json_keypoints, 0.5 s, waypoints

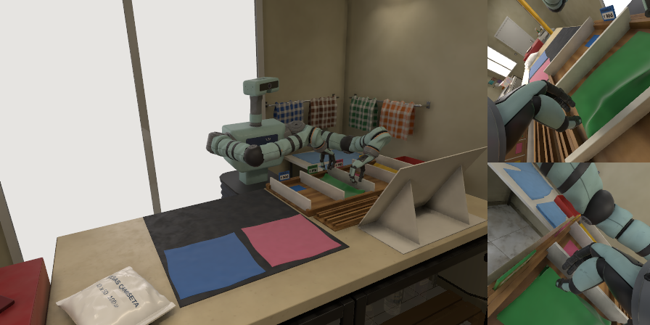R 375 203 63, 0 1 -100, -1 100 1, 19, tips 12 24 105, 18 55 105, 3 55 105. L 576 202 64, -1 0 -100, -1 100 0, 18, tips 13 -24 104, 18 -55 105, 3 -55 105. Base. Camera 1562 -772 589, -87 39 -31, 43 90 -5
{"right": {"points": [374.5, 201.9, 182.7, 375.0, 183.3, 62.6, 374.6, 221.9, 62.9], "thumb": [12.4, 23.6, 104.7], "index": [17.8, 55.0, 105.3], "middle": [3.2, 54.8, 105.5]}, "left": {"points": [577.0, 201.8, 183.8, 576.3, 220.7, 63.7, 576.5, 182.4, 63.8], "thumb": [12.8, -23.9, 104.3], "index": [17.8, -54.8, 105.2], "middle": [3.2, -55.0, 104.7]}, "base": [0.0, 0.0, 0.000]}

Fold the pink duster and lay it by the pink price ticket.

{"right": {"points": [375.2, 189.6, 223.7, 375.1, 170.4, 103.7, 375.1, 208.7, 103.7], "thumb": [12.3, 22.9, 104.9], "index": [17.8, 55.1, 105.3], "middle": [3.3, 54.3, 105.5]}, "left": {"points": [576.3, 189.2, 224.4, 576.2, 208.0, 104.3, 576.1, 169.8, 104.4], "thumb": [12.7, -24.0, 105.0], "index": [17.3, -54.9, 104.7], "middle": [3.3, -55.1, 104.7]}, "base": [0.1, 0.4, 0.000]}
